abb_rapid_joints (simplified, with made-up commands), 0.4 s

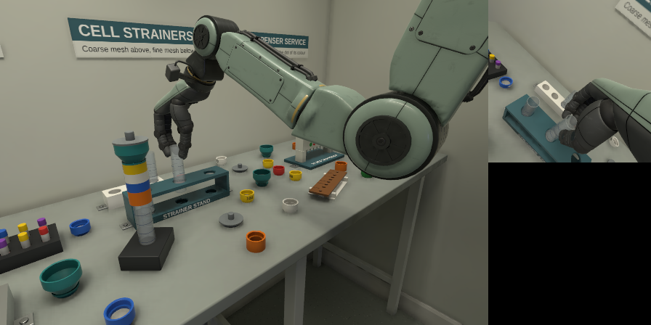R joints 9 13 106 3 -82 -2, 648 -62 147, 2 1 -100, 99 -11 2, 20, tips 19 36 148, 31 75 150, 8 74 149, -14 52 67. Torso joints 712. Base. Camera 186 356 320, 52 -79 -33, -84 -54 -3
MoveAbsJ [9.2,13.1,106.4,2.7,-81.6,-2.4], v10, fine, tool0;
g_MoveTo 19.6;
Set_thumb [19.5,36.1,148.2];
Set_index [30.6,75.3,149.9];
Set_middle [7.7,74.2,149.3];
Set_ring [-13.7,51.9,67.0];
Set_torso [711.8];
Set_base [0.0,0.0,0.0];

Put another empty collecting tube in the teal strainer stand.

MoveAbsJ [9.2,11.3,102.0,2.7,-75.4,-2.6], v100, fine, tool0;
g_MoveTo 4.9;
Set_thumb [21.5,50.1,144.2];
Set_index [29.0,65.6,147.1];
Set_middle [7.6,69.4,147.2];
Set_ring [-13.7,51.2,67.4];
